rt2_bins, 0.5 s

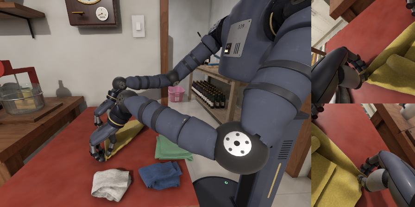R 656 -73 815, -2 -2 -100, 85 53 -3, 2, tips 17 43 122, 21 60 125, 4 59 125, -12 54 122, -28 56 109. L 594 121 815, -4 0 -100, -99 -10 4, 2, tips 17 -42 122, 21 -59 125, 4 -60 125, -12 -54 121, -28 -57 110. Base. Camera 417 548 1161, -1 -94 -35, -100 2 -3

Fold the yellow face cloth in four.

0 128 129 140 129 125 126 255 128 128 128 128 128 128 128 126 128 128 127 128 128 127 128 129 127 141 129 125 125 255 128 128 128 128 128 128 128 128 128 128 128 128 128 128 128 128 128 128
